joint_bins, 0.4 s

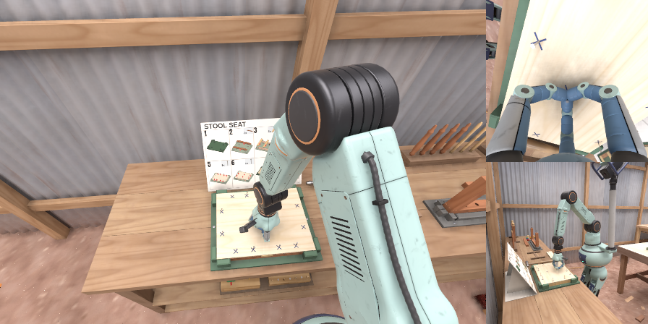R joints -15 39 125 -6 12 21, 370 100 827, 0 0 -100, 100 0 0, 0, tips 0 -6 130, 6 3 130, -5 3 130. Torso joints 313. Base. Head -5 48. Camera 45 203 1564, 67 -6 -74, -9 -100 0

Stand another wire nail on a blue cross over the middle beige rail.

128 129 127 127 128 129 28 128 128 128 128 128 128 128 128 128 128 128 128 128 128 128
